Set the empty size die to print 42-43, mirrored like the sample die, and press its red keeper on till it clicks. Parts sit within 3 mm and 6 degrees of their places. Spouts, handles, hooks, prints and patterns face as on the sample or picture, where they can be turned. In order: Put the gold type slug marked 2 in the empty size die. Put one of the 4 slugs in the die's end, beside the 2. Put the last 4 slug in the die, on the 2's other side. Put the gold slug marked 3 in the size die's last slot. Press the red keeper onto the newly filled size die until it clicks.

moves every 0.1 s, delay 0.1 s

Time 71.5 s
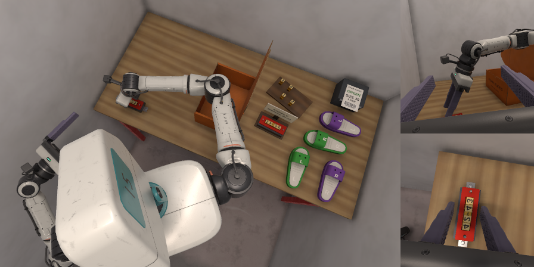C577 R415759353464592516539499592050e514692335 L404705307564500577576487437128e377744193

R485473465
R486480467
R489486475
R493492484
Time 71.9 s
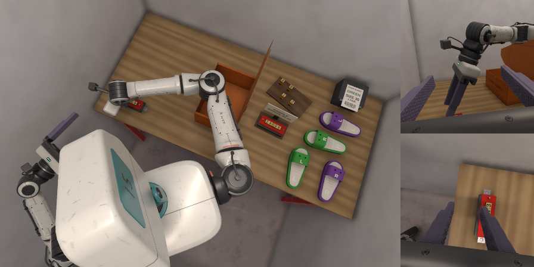C577 R410746339464592516539499592050e509686335 L404705307564500577576487437128e377744193

R497496493
hold
hold
hold
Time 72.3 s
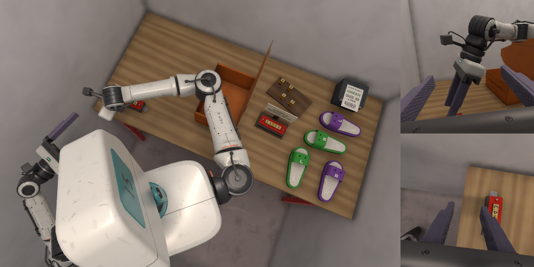C577 R408744334464592516539499592050e506684334 L404705307564500577576487437128e377744193

hold
hold
hold
hold
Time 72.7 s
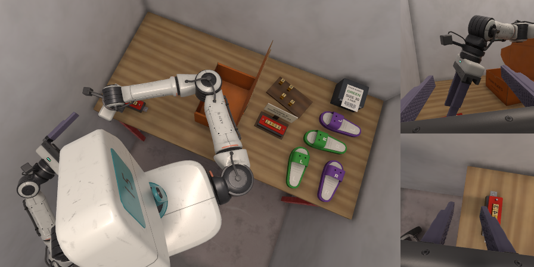C577 R408744334464592516539499592050e506684334 L404705307564500577576487437128e377744193

hold
hold
hold
hold
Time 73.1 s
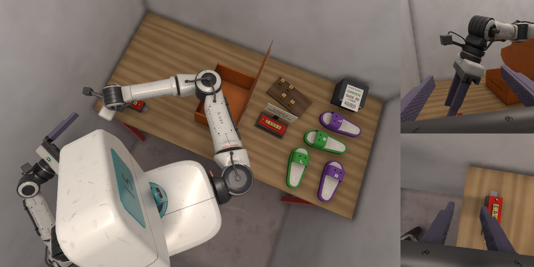C577 R408744334464592516539499592050e506684334 L404705307564500577576487437128e377744193

done
